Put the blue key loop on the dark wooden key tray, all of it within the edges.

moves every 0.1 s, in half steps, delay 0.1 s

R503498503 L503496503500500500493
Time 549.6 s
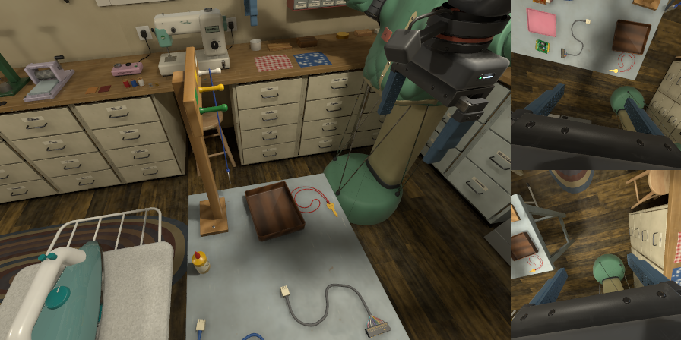C547 R495558468500600500483500599110e525520591 L556561319500600500483500599110e682526323

L493498513499500504500
L476500527498500513492
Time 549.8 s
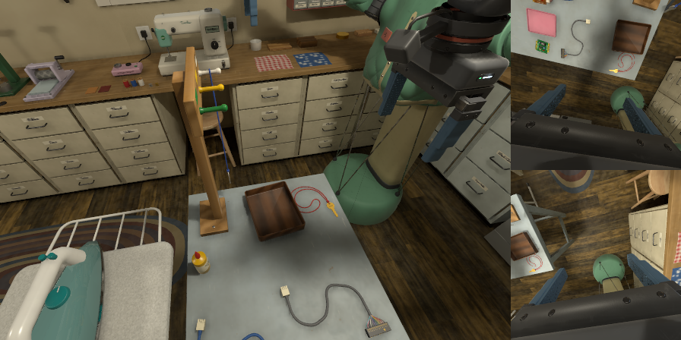C547 R495558468500600500483500599110e525520591 L556561320500600500483500599103e682526323

L456502543496500521500
L439504557494500531493
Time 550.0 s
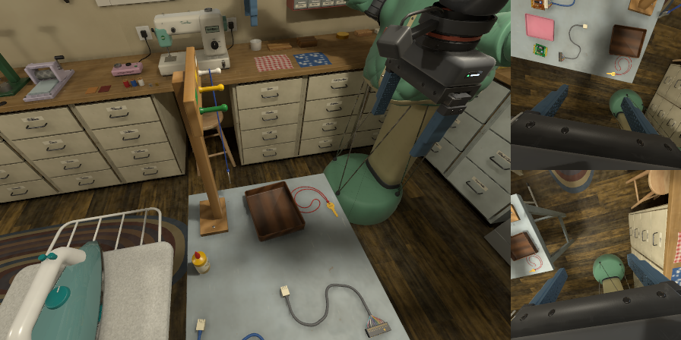C547 R495558468500600500483500599110e525520591 L553562323494600499483500599097e682526323

R501496504 L426506567493500535500
L417508573494500540493
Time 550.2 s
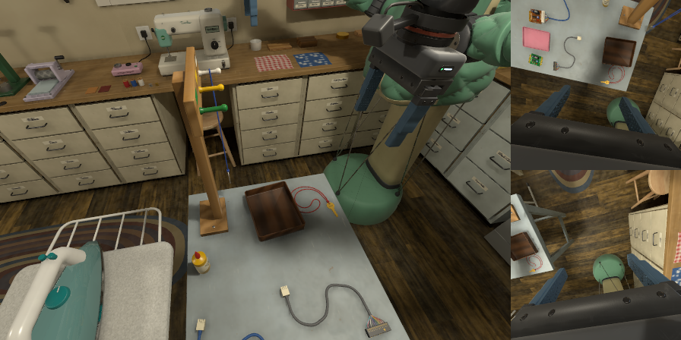C547 R495558468500600500483500599110e525520591 L546563329483598497483500599090e681527323

L417506573494502540500
L416506571492502541494
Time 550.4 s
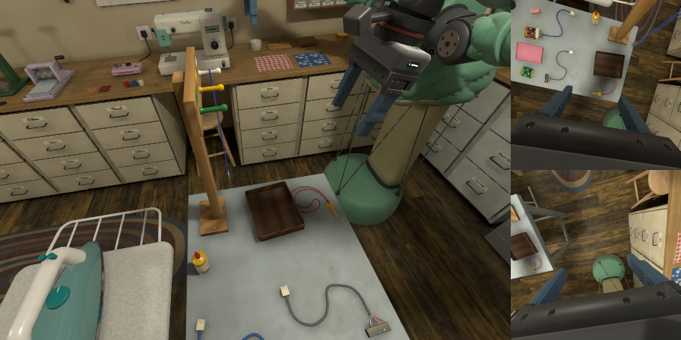C547 R495558468500600500483500599110e525520591 L537564336470595495483500598083e679526323

L412506573492500541500
L412504570492500541493
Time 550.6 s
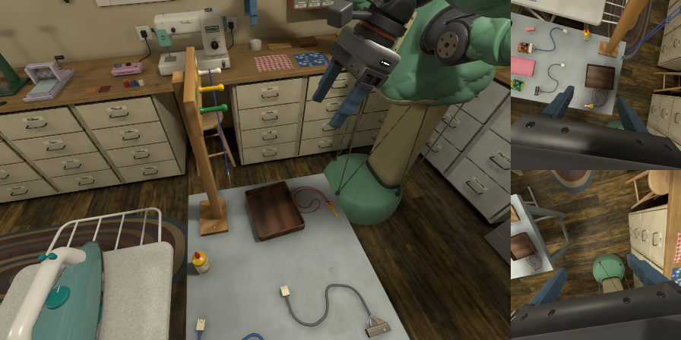C547 R495558468500600500483500599110e525520591 L528565343457590492483501599077e677525323

L409504570494502542500
L409506567494502542493
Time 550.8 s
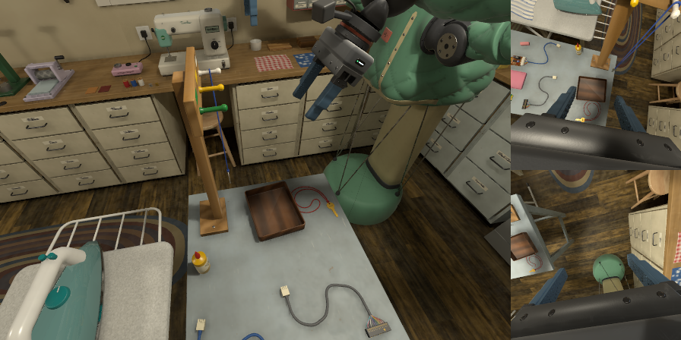C547 R495558468500600500483500599110e525520591 L519566350446583490483501599070e673522324

L406506561494500542500
L405506557492500541494e421472513
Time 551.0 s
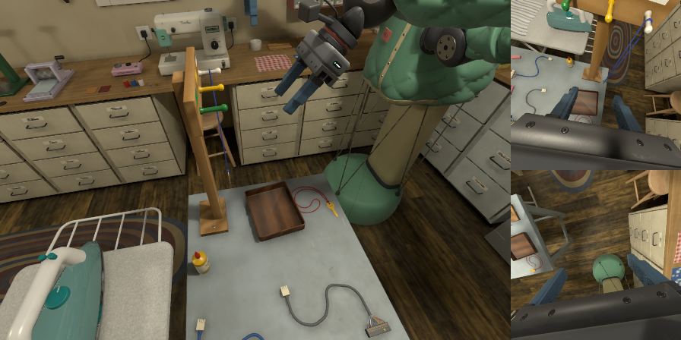C547 R495558468500600500483500599110e525520591 L509567357434574489483500599063e668519325

L409506550491502540500
L415506539494502537493
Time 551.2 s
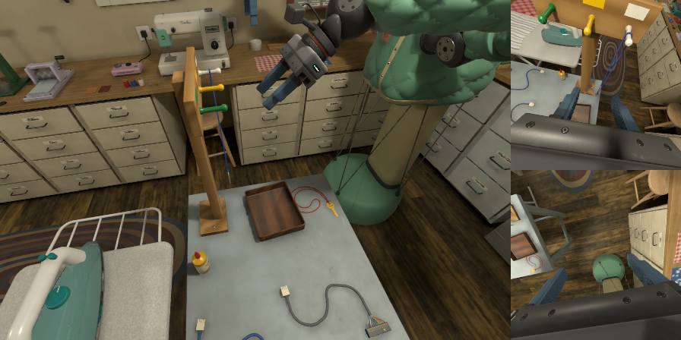C547 R495558468500600500483500599110e525520590 L497568363423562486483501599057e658515328

L428506526497502531500
R504496501 L445504512497502523500
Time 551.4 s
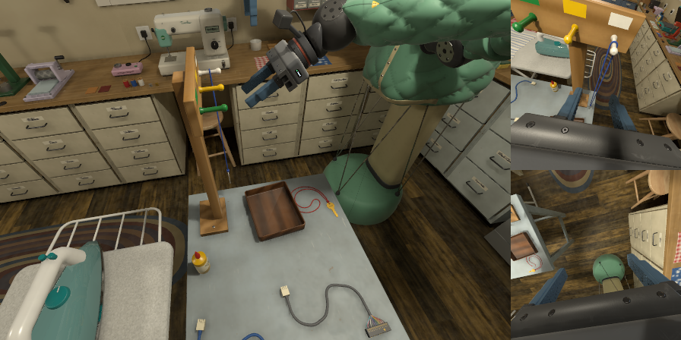C547 R495558468500600500483500599110e525520590 L489569366416553486484500599050e651516328

R504496501 L467500504496500516500
hold
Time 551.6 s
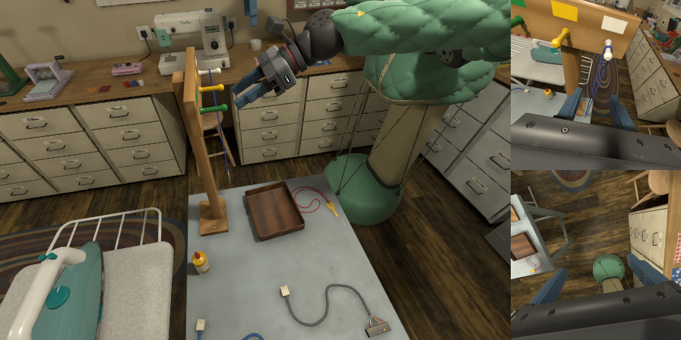C547 R495558468500600500483500599110e525520590 L485570366414549486484500599050e649517328

L500494503500500503500
hold
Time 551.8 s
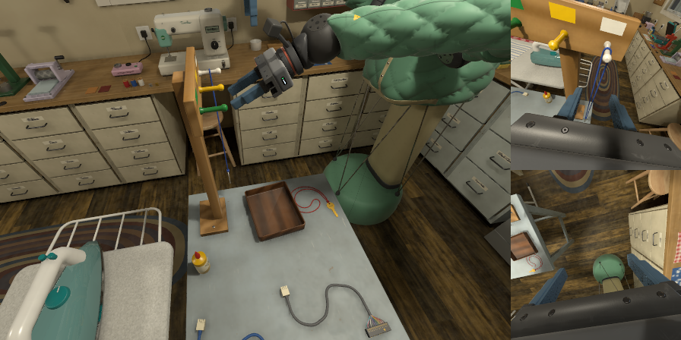C547 R495558468500600500483500599110e525520590 L484570366413547485484500599050e648518327

L503496503500500500495
L492502500
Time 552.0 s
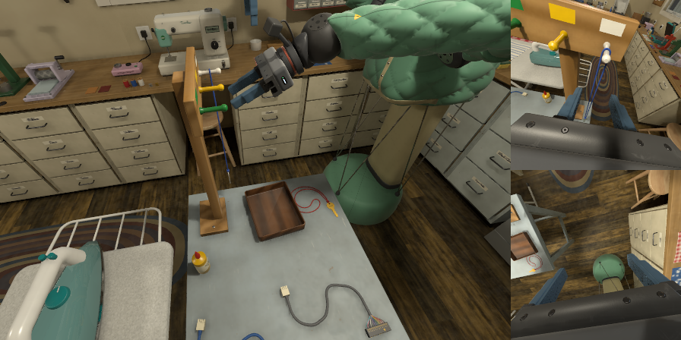C547 R496558468500600500483500599110e525520590 L484570367413547486484500599050e648518327

L476512498500500500488
L460520497
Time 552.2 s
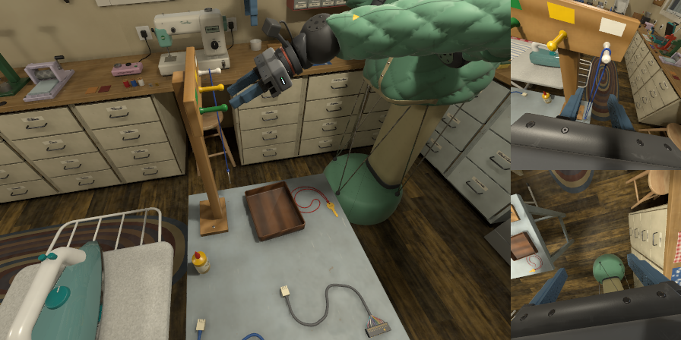C547 R496558468500600500483500599110e525520590 L482571366413547486484500599038e645518328

R501498504 L458522497500502500494
L460518497
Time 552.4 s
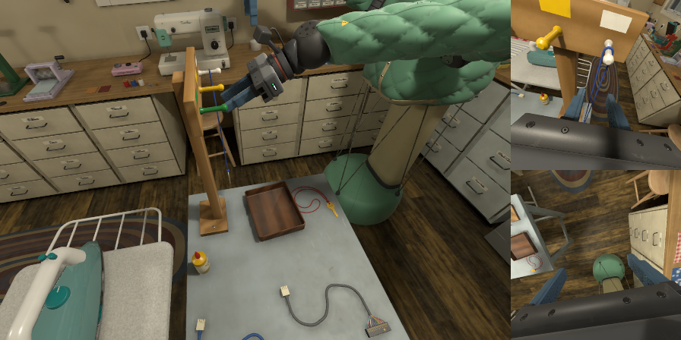C547 R495558468500600500483500599110e525520590 L478573366413547486484500599032e643518329

L470512498499500501468
L483506500
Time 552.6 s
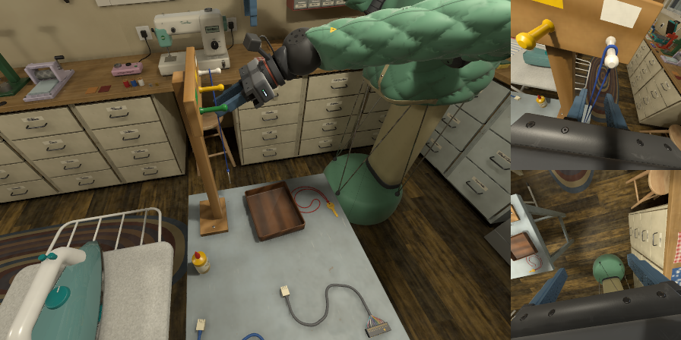C547 R495558468500600500483500599110e525520590 L473576365413547486484500599011e637518330

R504496501 L493502501
L497500500
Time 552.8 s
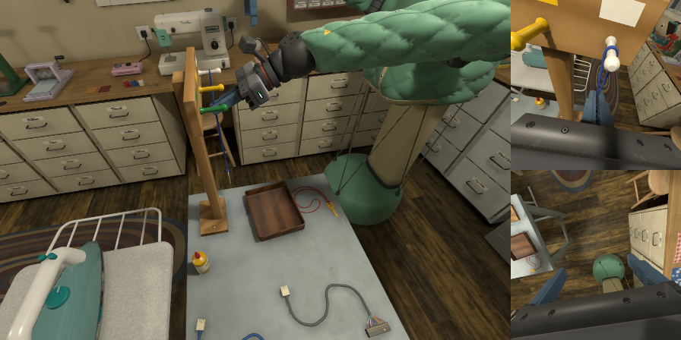C547 R495558468500600500483500599110e525520591 L472576365413547486484500599002e637518330

hold
hold
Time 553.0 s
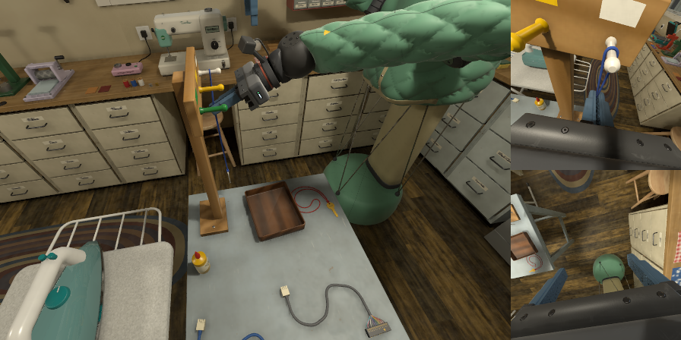C547 R496558468500600500483500599110e525520590 L472576365413546486484500599002e636518330

hold
L506498503
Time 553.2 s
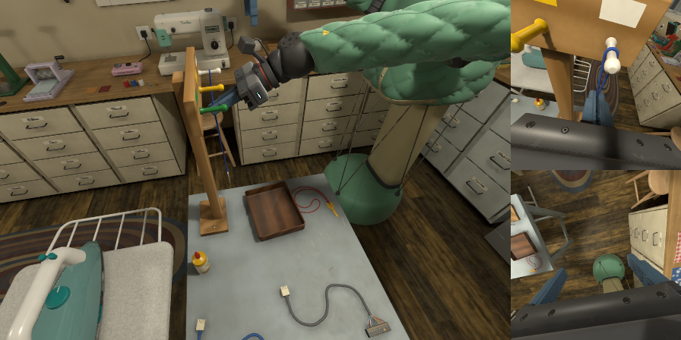C547 R495558468500600500483500599110e525520590 L472576365412546486484500599002e636518330

L518484504
L531466506
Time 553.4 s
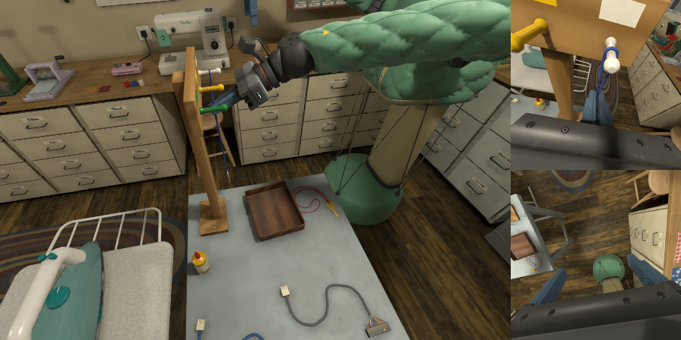C547 R495558468500600500483500599110e525520590 L472576365413546486484500599002e636518330

L542450509
L548446512
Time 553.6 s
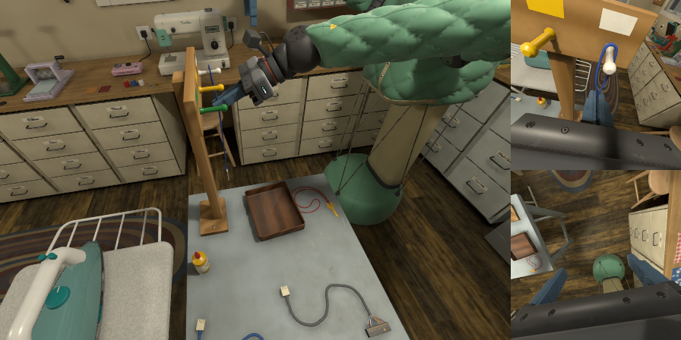C547 R495558468500600500483500599110e525520590 L476572365413547486484500599002e639517330

L548442512
L548440512501500499500
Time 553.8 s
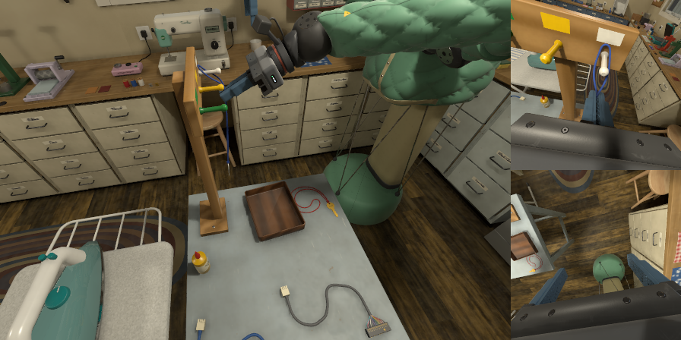C547 R496558468500600500483500599110e525520590 L481567366413547486484500599002e644516329

R500498503 L549434508501500493500
L554428503503500486500
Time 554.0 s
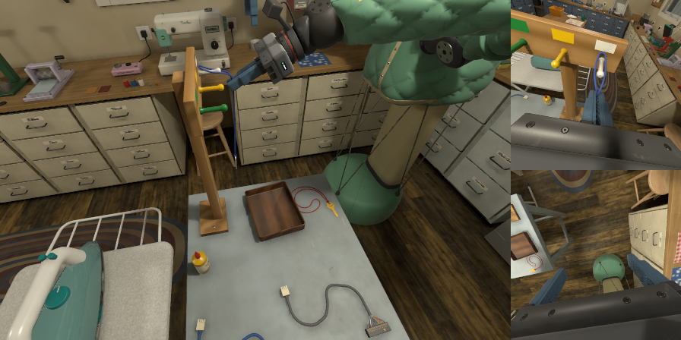C547 R496558468500600500483500599110e525520590 L485561367413547486484500599002e649514329

L557428501504500476500e532448524
L558434496505500470500e525454526
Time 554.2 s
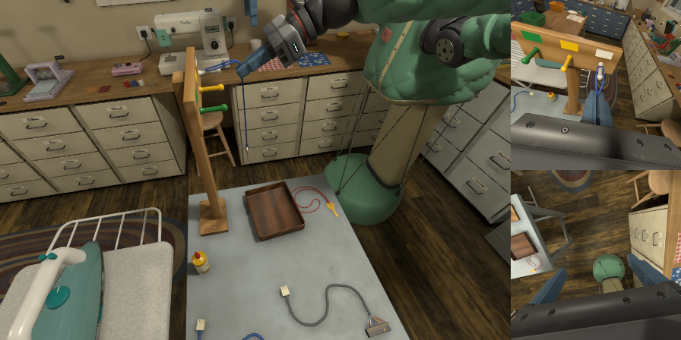C547 R495558468500600500483500599110e525520590 L491554367416552487484500599002e655510330

L550448491506500466500e508462523
L541468485505500465500
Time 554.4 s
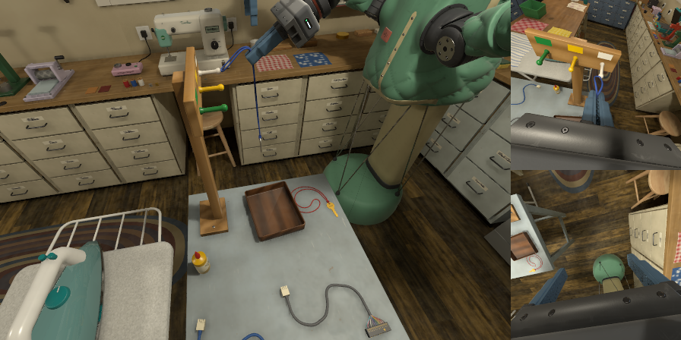C547 R496558468500600500483500599110e525520590 L497548366422561488484500599002e659506333

L530498482505500465500
L526524480505500465500
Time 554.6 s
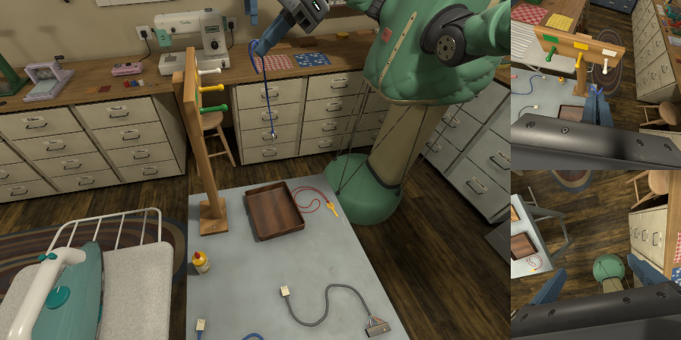C547 R496558468500600500483500599110e525520590 L501546363433573489484500599002e660502335

L526548480506500466500
L527560482506500466500
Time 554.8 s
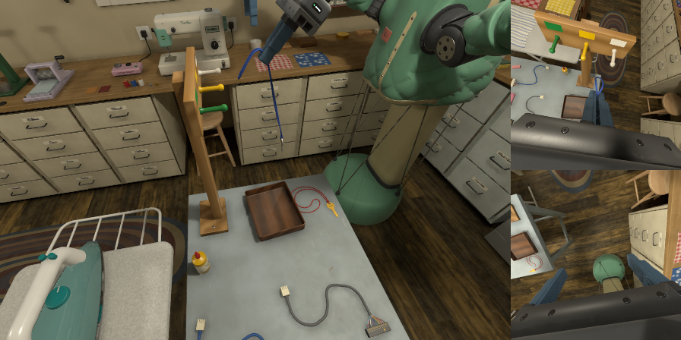C547 R495558468500600500483500599110e525520590 L502549361440579490484500599002e659502335

L526572483506500466500
L521576487506500466500
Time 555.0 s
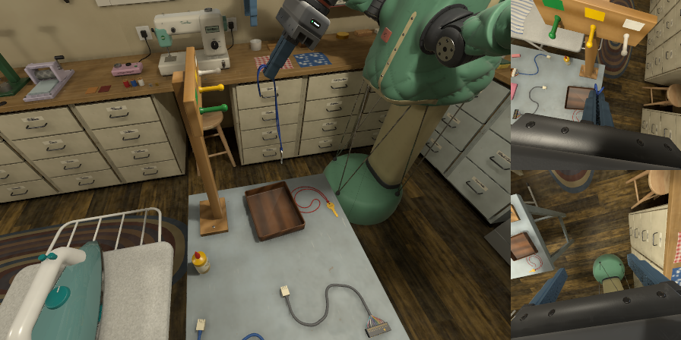C547 R495558468500600500483500599110e525520590 L505556359450586492485500599002e658503335

L517568492505500473500
L513550496503500480500
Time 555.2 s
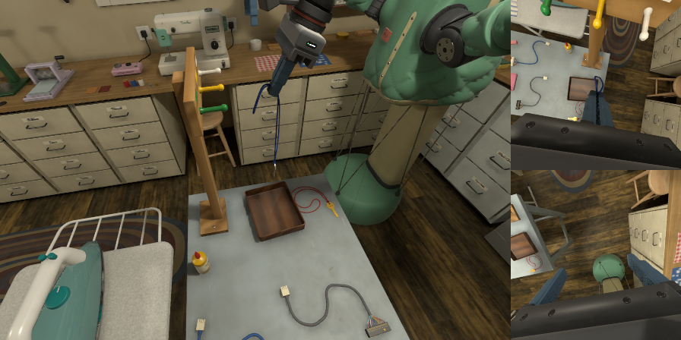C547 R495558468500600500483500599110e525520590 L507566357462592494484500599002e653503335

L510528499
hold
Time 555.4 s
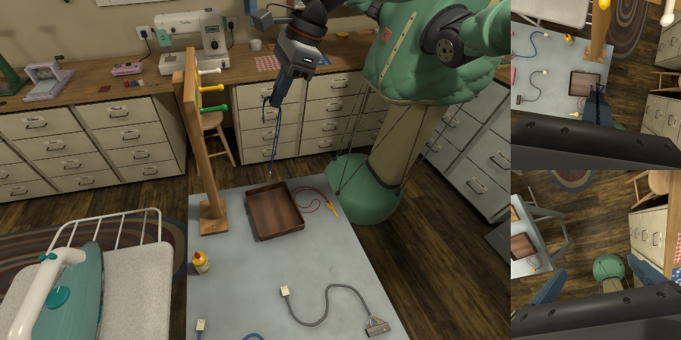C547 R495558468500600500483500599110e525520590 L508570357466594495484500599002e652504335

hold
hold
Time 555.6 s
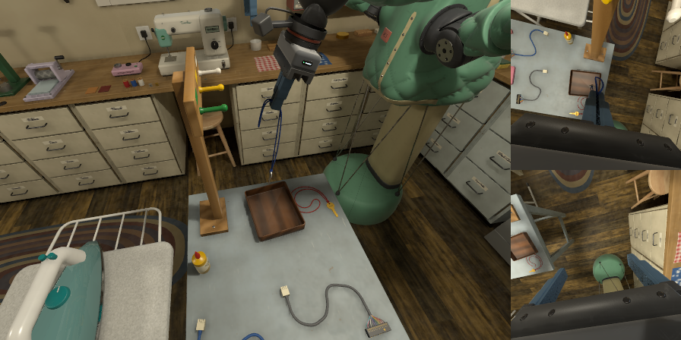C547 R495558468500600500483500599110e525520590 L508570357466594495484500599002e651504335

hold
hold
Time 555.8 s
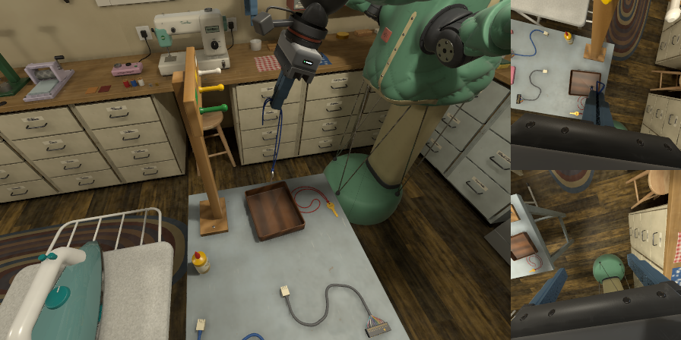C547 R496558468500600500483500599110e525520590 L508570357466594495485500599002e651504335

L501496504
L503494506
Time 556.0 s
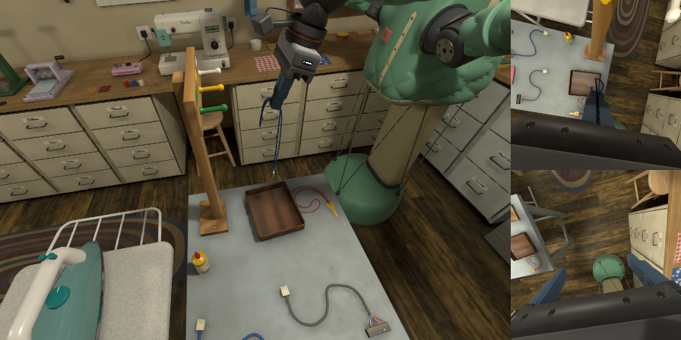C547 R495558468500600500483500599110e525520590 L508570357466594495485500599002e651504335

hold
hold
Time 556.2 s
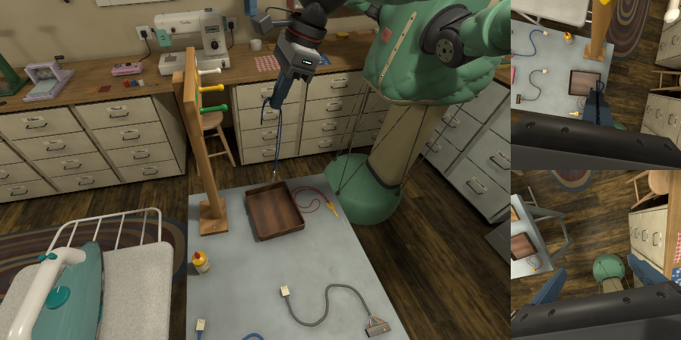C547 R495558468500600500483500599110e525520590 L508570357466594495484500599002e651504335

hold
L503496503
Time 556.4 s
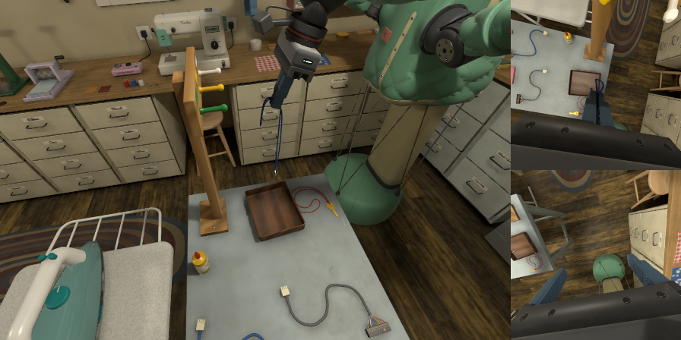C547 R495558468500600500483500599110e525520590 L508570357466594495484500599002e651504335

hold
hold
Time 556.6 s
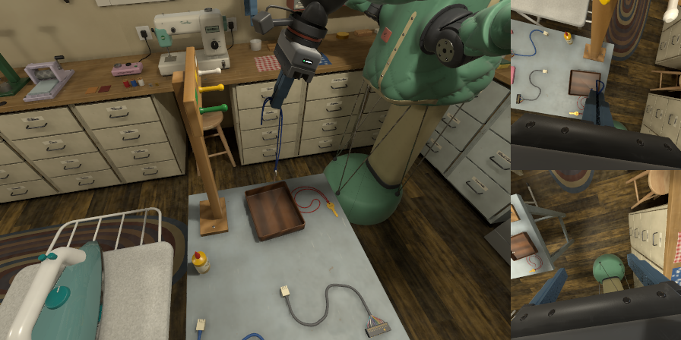C547 R495558468500600500483500599110e525520590 L508570357466594495484500599002e651504335

hold
hold
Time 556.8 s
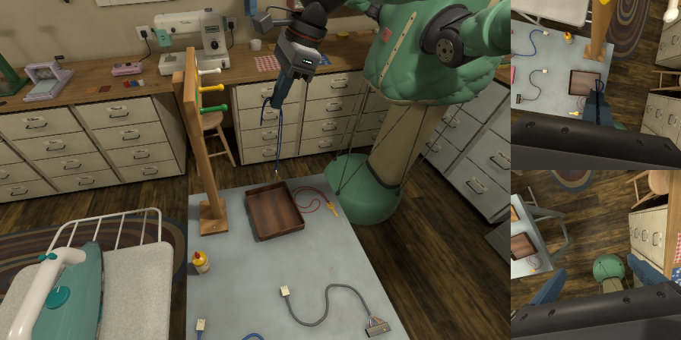C547 R495558468500600500483500599110e525520590 L508570357466594495484500599002e651504335

L503526503
L501554501
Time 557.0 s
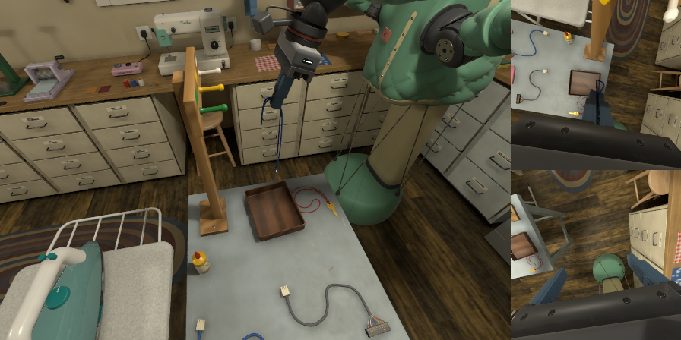C547 R495558468500600500483500599110e525520590 L508570357466594495484500599002e651504335

L500564494
L499552487
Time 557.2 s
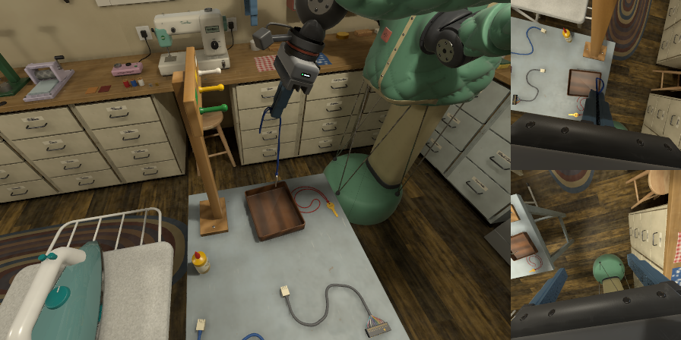C547 R495558468500600500483500599110e525520590 L508578357466594495484500599002e650505334

L499552482
L497556477
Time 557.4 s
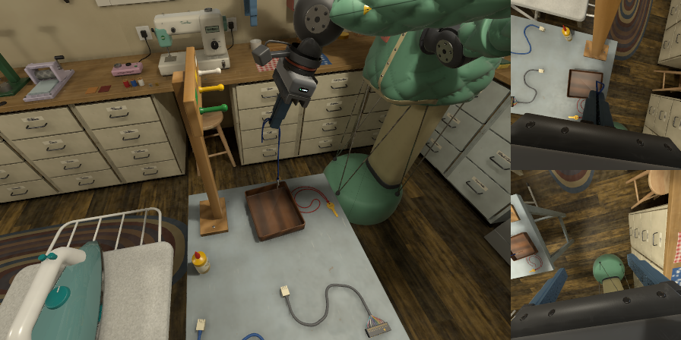C547 R495558468500600500483500599110e525520590 L507585355466594495484500599002e649508332

L495554477
L496554479
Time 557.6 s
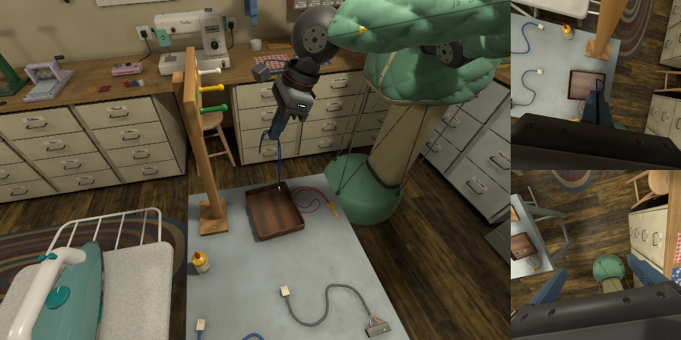C547 R495558468500600500483500599110e525520590 L507590352466594495485500599002e648509332

L496552479
L496554479
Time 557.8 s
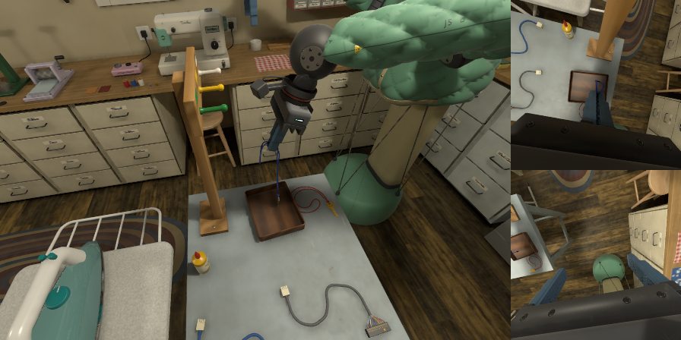C547 R495558468500600500483500599110e525520590 L506596350466594495485500599002e647512331

L497558480
L497562483
